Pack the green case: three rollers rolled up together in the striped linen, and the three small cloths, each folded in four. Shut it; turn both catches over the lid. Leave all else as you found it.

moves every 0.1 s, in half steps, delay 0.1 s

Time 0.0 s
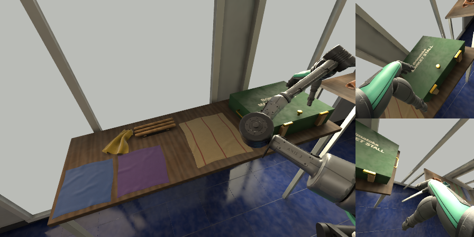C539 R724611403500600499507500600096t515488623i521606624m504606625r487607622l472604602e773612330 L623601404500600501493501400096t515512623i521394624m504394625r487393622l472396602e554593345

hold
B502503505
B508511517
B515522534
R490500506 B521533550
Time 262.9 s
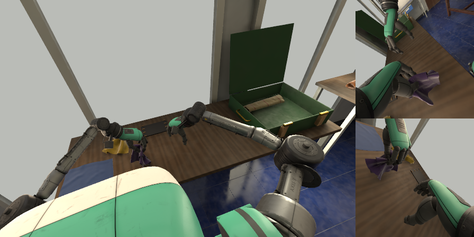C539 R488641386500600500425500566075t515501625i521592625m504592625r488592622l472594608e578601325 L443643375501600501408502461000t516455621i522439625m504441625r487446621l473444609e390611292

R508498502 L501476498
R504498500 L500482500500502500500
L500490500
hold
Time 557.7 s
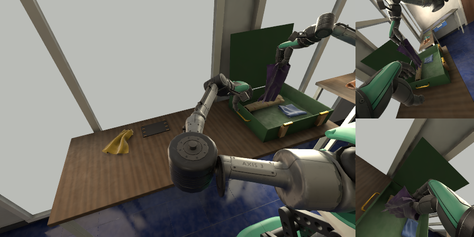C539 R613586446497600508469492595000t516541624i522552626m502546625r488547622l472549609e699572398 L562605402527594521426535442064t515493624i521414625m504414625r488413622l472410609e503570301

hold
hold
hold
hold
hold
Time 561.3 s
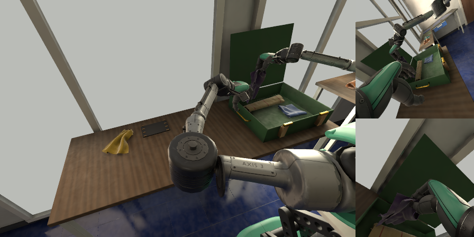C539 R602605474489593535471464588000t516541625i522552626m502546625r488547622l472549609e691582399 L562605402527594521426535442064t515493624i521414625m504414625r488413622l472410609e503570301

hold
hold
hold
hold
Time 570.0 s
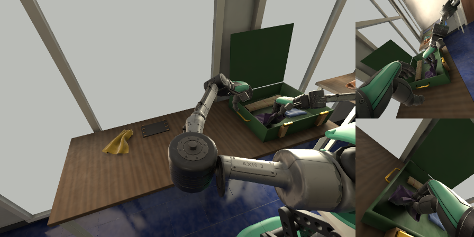C539 R615645423495598517469483594000t516541624i522552626m502546625r488547622l472549609e712598389 L562605402527594521426535442064t515493624i521414625m504414625r488413622l472410609e503570301

R500518500494500499500
R502518501494500499500
R500520500494500499500
R499520502494500499500
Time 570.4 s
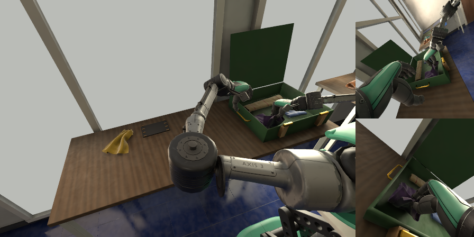C539 R615649423496599512469487594000t516541624i522552626m502546625r488547622l472549609e711599389 L562605402527594521426535442064t515493624i521414625m504414625r488413622l472410609e503570301

R499520502495500497500
R500518500495500497500
R500516500494500499500
R500512500
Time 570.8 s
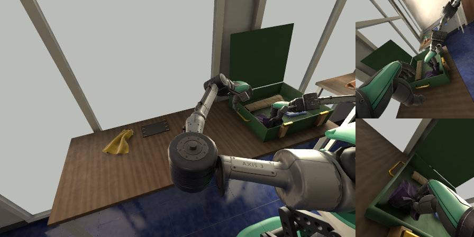C539 R615653423497600508469491595000t516541624i522552626m502546625r488547622l472549609e710600389 L562605402527594521426535442064t515493624i521414625m504414625r488413622l472410609e503570301

R500506500498500499500
R500502500
hold
hold
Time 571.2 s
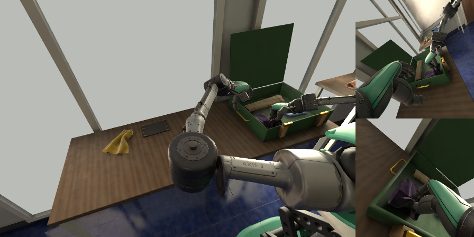C539 R615654423498600507469493595000t516541624i522552626m502546625r488547622l472549609e710600389 L562605402527594521426535442064t515493624i521414625m504414625r488413622l472410609e503570301

hold
hold
hold
hold
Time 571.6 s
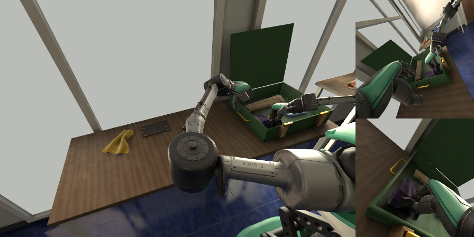C539 R615654424498600507469493595000t516541624i522552626m502546625r488547622l472549609e710600389 L562605402527594521426535442064t515493624i521414625m504414625r488413622l472410609e503570301

R498498503498500499500
R498498508
R496494516496500500500
R494494519494500499500
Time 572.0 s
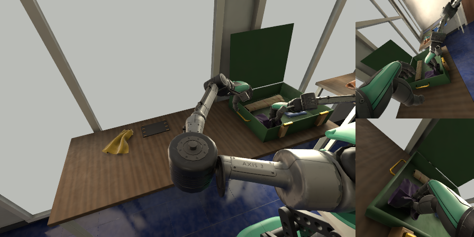C539 R615654425498600506469494595000t516541624i522552626m502546625r488547622l472549609e709600389 L562605402527594521426535442064t515493624i521414625m504414625r488413622l472410609e503570301

R494492522494500499500e488488509
R493494521494500499500
R494492522494500499500
R493496521494500499500
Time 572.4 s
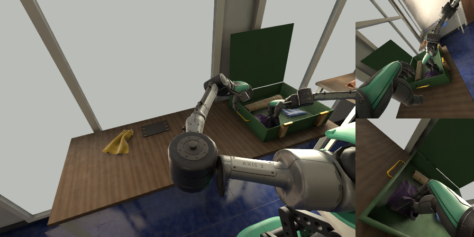C539 R614653428499600502469497595000t516541624i522552626m502546625r488547622l472549609e707598391 L562605402527594521426535442064t515493624i521414625m504414625r488413622l472410609e503570301

R494498522495500497500
R492498523495500497500
R493500524492500498500
R492502523492500498500
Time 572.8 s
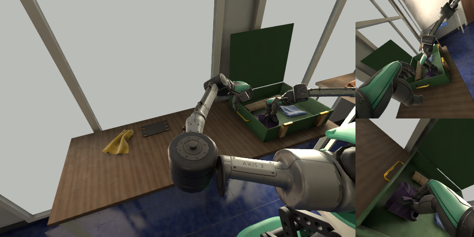C539 R612652433501600497469503595000t516541624i522552626m502546625r488547622l472549609e703598392 L562605402527594521426535442064t515493624i521414625m504414625r488413622l472410609e503570301

R493506521492500498500
R494506519494500499500
R495508520494500499500
R494508522492500498500
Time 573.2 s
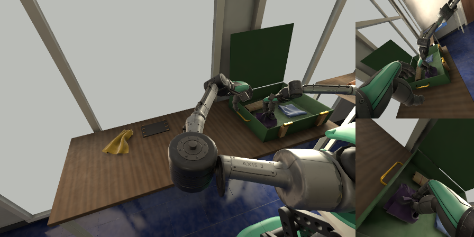C539 R611653437502600492469508595000t516541624i522552626m502546625r488547622l472549609e701598393 L562605402527594521426535442064t515493624i521414625m504414625r488413622l472410609e503570301

R493510521492500498500
R494510519495500497500
R495512518495500497500
R495512518494500499500
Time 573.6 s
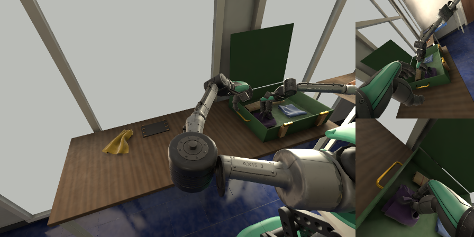C539 R610656441504599487469514594000t516541624i522552626m502546625r488547622l472549609e696598394 L562605402527594521426535442064t515493624i521414625m504414625r488413622l472410609e503570301

R495510518494500499500
R496510516497500498500
R496508511497500498500
R497506505
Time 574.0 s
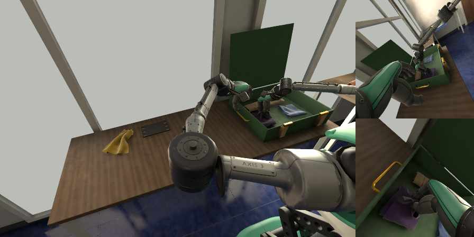C539 R609658445506598483469518593000t516541624i522552626m502546625r488547622l472549609e692599395 L562605402527594521426535442064t515493624i521414625m504414625r488413622l472410609e503570301

hold
R502500501
hold
hold
hold
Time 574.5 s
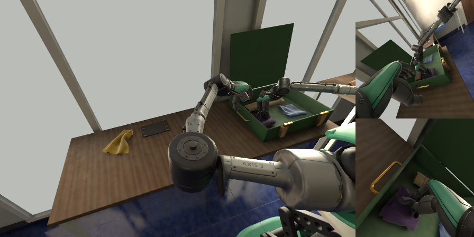C539 R608659445506598482469519593000t516541624i522552626m502546625r488547622l472549609e692599395 L562605402527594521426535442064t515493624i521414625m504414625r488413622l472410609e503570301

R499502502498500499500
R498504503496500500500
R497508505494500499500
R497510505494500499500
R497512505495500497500
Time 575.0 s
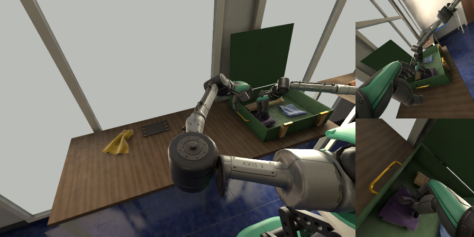C539 R608659446506598480469521593000t516541624i522552626m502546625r488547622l472549609e690599395 L562605402527594521426535442064t515493624i521414625m504414625r488413622l472410609e503570301

R498512508495500497500
R496510507494500499500e484494504
R497508505494500499500
R500506504
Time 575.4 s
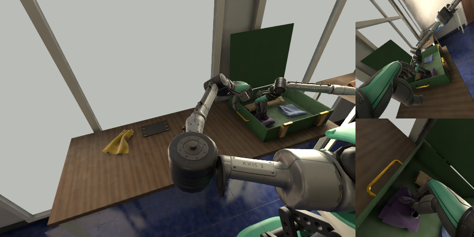C539 R608662447508597475470526592000t516541624i522552626m502546625r488547622l472549609e686598396 L562605402527594521426535442064t515493624i521414625m504414625r488413622l472410609e503570301

R499504502498500499500
R499502502
hold
hold
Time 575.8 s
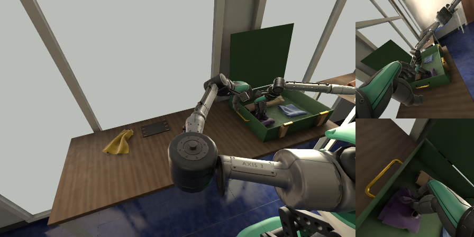C539 R607663447508596474470527591000t516541624i522552626m502546625r488547622l472549609e685599396 L562605402527594521426535442064t515493624i521414625m504414625r488413622l472410609e503570301

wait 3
Rt503525488i497484493m502495496r499502500l500502500
R500498500t501506496i498501499m501510501r499510501l497511502
R499498502t500481500i499522501m499527502r499529502l498528501
R499496502502500501500t500470501i500527499m499535502r500530500l500530500
R499496502t500470501i500524498m502524499r501519499
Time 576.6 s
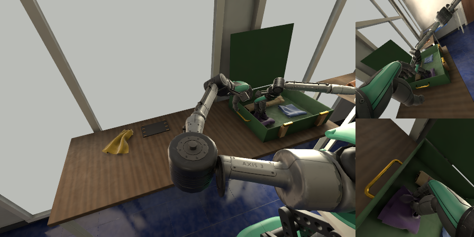C539 R607663448508596474470527591016t516534624i521565627m502565627r486567624l469568611e685599396 L562605402527594521426535442064t515493624i521414625m504414625r488413622l472410609e503570301

R501496503502500501500t500484500i500512498m502511498r501509498l502510498
R500496504502500501500t500495500i500504500r501505499l502504499
R498496503
R499496502503500499500
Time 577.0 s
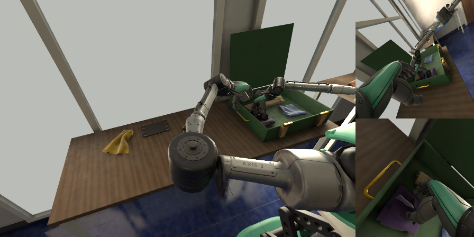C539 R607662448508597475470526592056t515511625i521582625m504582625r488582622l472584609e685598396 L562605402527594521426535442064t515493624i521414625m504414625r488413622l472410609e503570301

R499496502503500499500
hold
R499496502502500501500
R499496502
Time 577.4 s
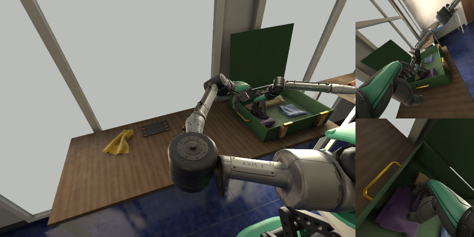C539 R607662449508597477470525592056t515511625i521582626m504582625r488583622l473584609e685598396 L562605402527594521426535442064t515493624i521414625m504414625r488413622l472410609e503570301

R500496504502500501500
R498498503502500501500
R499498502
R500498500502500501500
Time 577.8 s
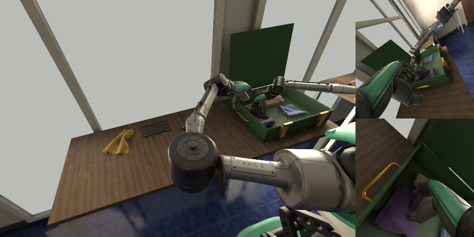C539 R607661450507597478469523592056t515511625i521582626m504582625r488583622l473584609e685598396 L562605402527594521426535442064t515493624i521414625m504414625r488413622l472410609e503570301

hold
hold
hold
R499492502502500501500t500498500i500502500m500502500r500502500l500503500 L499504506499498502500t500498500i500502500m500502500r500502500l500503500
R499484502506500501500 L497512514498494503500t500495500
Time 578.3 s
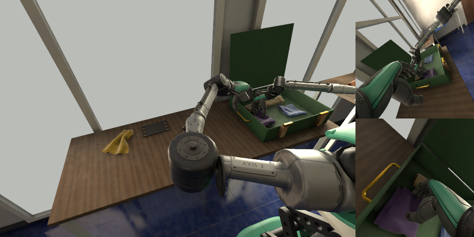C539 R607661450507597478469523592056t515511625i521582626m504582625r488583622l473584609e686598396 L562605402527594521426535442064t515493624i521414625m504414625r488413622l472410609e503570301

R498474503508500502500 L492520526495490504500t500498500l500501500
R501468503510500503500 L489526531495486504500t500495500i500503500m500502500
R502464501510500503500 L489528535494484506500t500501500i500501500m500501500
R502464497508500502500 L489528535494484506500t500501500l500501500
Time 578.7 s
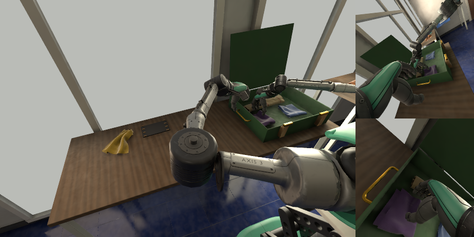C539 R606656451505599484469516594059t515510625i521584626m504584625r488584622l473587609e689597396 L560609408523595520430531436057t515489624i521417625m504416625r488415622l472412609e504569306

R502464492506500501500 L490528538494486506500i500499500m500499500
R502464492508500502500 L488528537496486507500
R502464492508500502500 L489528535496484507500
R503464490505500503500 L491528536494484506500e510486531
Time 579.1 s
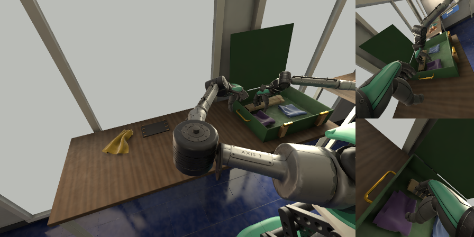C539 R607649449503599490469511594059t515510625i521584626m504584625r488584622l473587609e692595396 L557615415517597518435525428059t515490624i521416625m504416625r488415622l473414609e505569312

R503464490505500503500 L493528537494486506500
R504466489508500502500 L493528537494486506500
R503468486508500502500 L495532536494484506500
R504468481510500503500 L498532536492484507500
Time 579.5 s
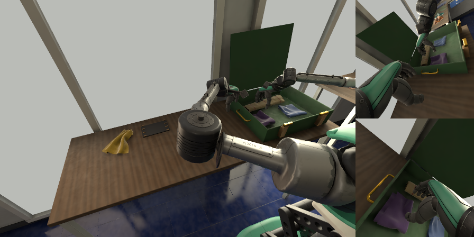C539 R607642448502600495469505595059t515510625i521584626m504584625r488584622l473587609e696593396 L555621423512598515443519420059t515490624i521416625m504415625r488415622l473414609e508567320

R503468479511500504500e522486499 L500530537492486507500
R504470477511500504500 L500528537493486505500
R503474479511500504500 L502526533494488506500
R502478480510500503500 L502524529494488506500
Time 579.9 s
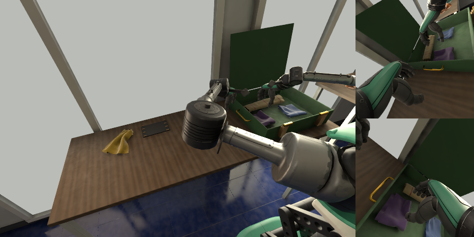C539 R608635444499600503469497595059t515510625i521584626m504584625r488584622l473587609e700591396 L555627430507599510450513414059t515490624i521416625m504415625r488415622l473414609e512566328

R502484485508500502500 L501518522495492504500
R502488489506500501500 L498512515498494503500
R501494494 L498508508
hold
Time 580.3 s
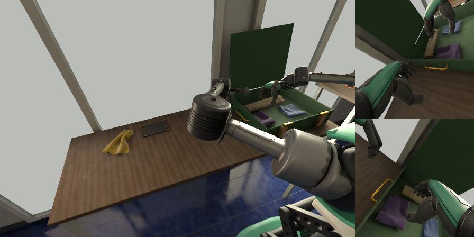C539 R608633441497600508469491595059t515510625i521584626m504584625r488584622l473587609e702591395 L555631434504600508455509411059t515490624i521416625m504415625r488415622l473414609e515566332

L500498500500500500500
hold
L500498500
B500501500
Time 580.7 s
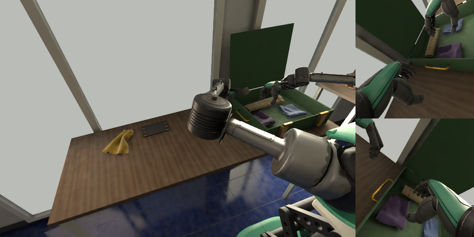C539 R608632441497600508469491595059t515510625i521584626m504584625r488584622l473587609e702591395 L555631434504600508455509411059t515490624i521416625m504415625r488415622l473414609e515566333

B500504500
B500509500
B501515500
B501520500
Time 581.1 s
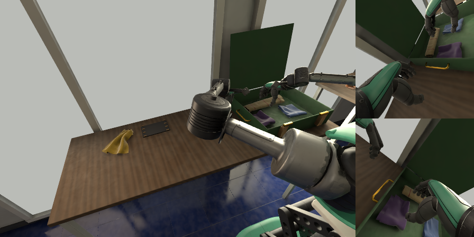C539 R607632441497600508469491595059t515510625i521584626m504584625r488584622l473587609e699591394 L553631434503600508455508411059t515490624i521416625m504415625r488415622l473414609e512566332

B501525500
B501530500
B501535500
B501540500
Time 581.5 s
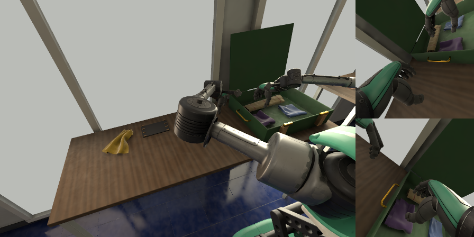C539 R596632438497600508469491595059t515510625i521584626m504584625r488584622l473587609e687591391 L543631431504600508455508411059t515490624i521416625m504415625r488415622l473414609e501566328

B501544500
B502548500
B501552500
B502556500
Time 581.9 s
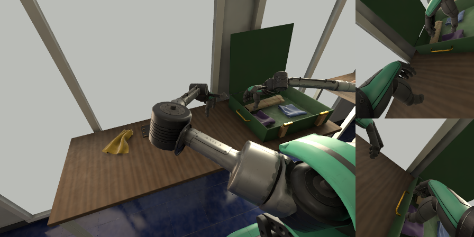C539 R579632432497600508469491595059t515510625i521584626m504584625r488584622l473587609e669591386 L526631426504600508455509411059t515490624i521416625m504415625r488415622l473414609e483566323

B502559500
B502561500
B501564500
B502566500
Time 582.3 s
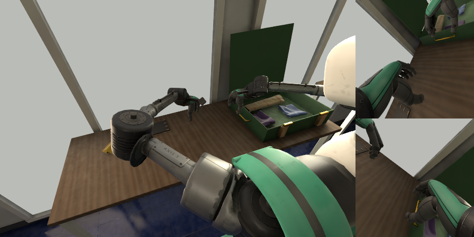C539 R556633426497600508469491595059t515510625i521584626m504584625r488584622l473587609e646591379 L503631419504600508455509411059t515490624i521416625m504415625r488415622l473414609e459566316

B502568500
B502569500
B502570500
B502571500
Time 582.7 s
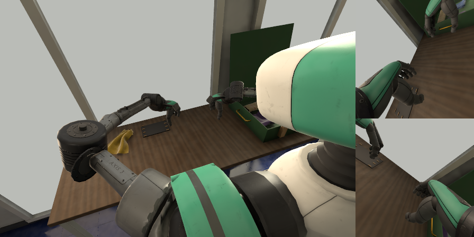C539 R533632419497600508469491595059t515510625i521584626m504584625r488584622l473587609e626591373 L480631412504600508455509411059t515490624i521416625m504415625r488415622l473414609e440566310

B502571500
B502570500
B502569500
B502569500
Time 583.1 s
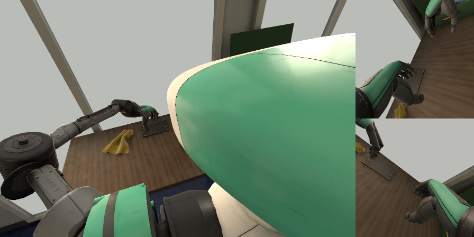C539 R502632410497600508469491595059t515510625i521584626m504584625r488584622l473587609e592591363 L449631403504600508455509411059t515490624i521416625m504415625r488415622l473414609e406566300

B502567500
B502565501
B502563501
B502561500
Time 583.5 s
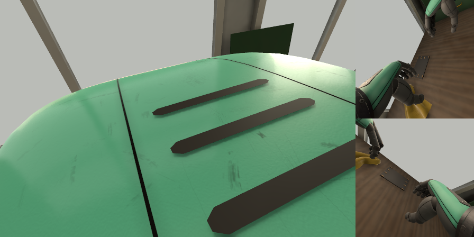C539 R476632402497600508469491595059t515510625i521584626m504584625r488584622l473587609e567591355 L423631395504600508455509411059t515490624i521416625m504415625r488415622l473414609e380566292

B502557500
B502554500
B501550500
B501546500
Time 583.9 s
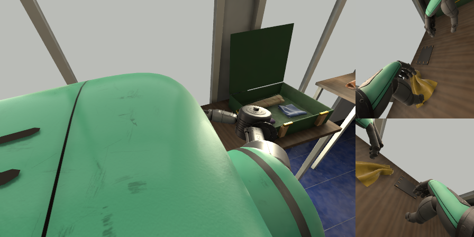C539 R454632395497600508469491595059t515510625i521584626m504584625r488584622l473587609e546591349 L401631389504600508455509411059t515490624i521416625m504415625r488415622l473414609e359566286

B501542500
B502538500
B501533500
B501527500
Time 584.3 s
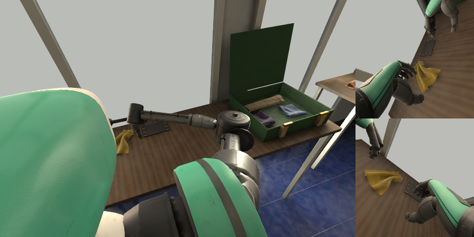C539 R438632391497600508469491595059t515510625i521584626m504584625r488584622l473587609e531591344 L385631384504600508455509411059t515490624i521416625m504415625r488415622l473414609e344566282

B500523500
B501518500
B500513500
B500506500
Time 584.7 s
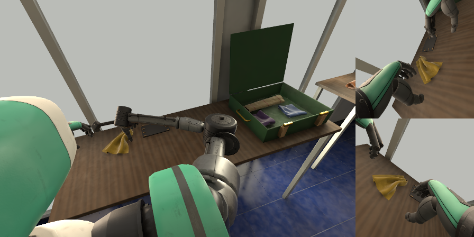C539 R430632388497600508469491595059t515510625i521584626m504584625r488584622l473587609e524591342 L377631381504600508455509411059t515490624i521416625m504415625r488415622l473414609e337566279

hold
hold
hold
hold
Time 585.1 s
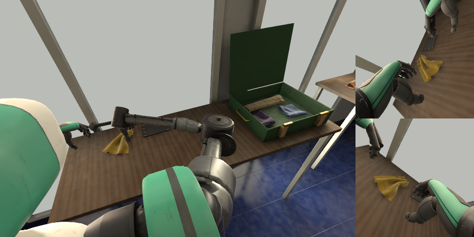C539 R430632388497600508469491595059t515510625i521584626m504584625r488584622l473587609e523591342 L376631381504600508455509411059t515490624i521416625m504415625r488415622l473414609e336566279

hold
R495506501498498499500 L500506504
R494514503 L503514511499502502500
R490526506496496495500 L505526519497504505500
